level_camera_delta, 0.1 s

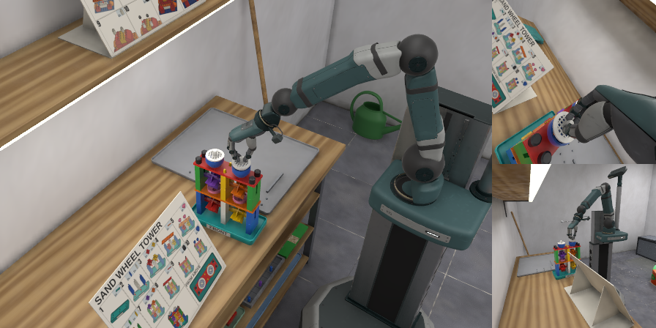R 19 1019 1191, 0 100 1, -99 0 15, 6, tips 16 36 124, 21 57 125, 4 56 126. Base. Camera 1332, 2 66 75, 100 -3 0

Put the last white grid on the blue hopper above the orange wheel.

R501503504500501500494t499508498i500495498m500496499 B500500500
